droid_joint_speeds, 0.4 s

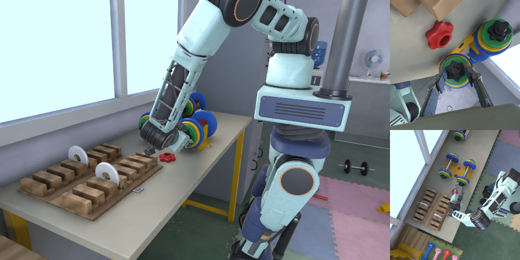R joints -73 77 -28 103 -20 58 2, 360 55 68, 15 -92 -36, 88 -4 47, 51. Torso joints 441. Base. Camera 25 828 377, 33 -89 -31, -93 -36 5

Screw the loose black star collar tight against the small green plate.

[-0.19, 0.11, -0.09, 0.04, 0.06, -0.06, 0.40, 0.75, 0.000, 0.000, 0.000, 0.000]
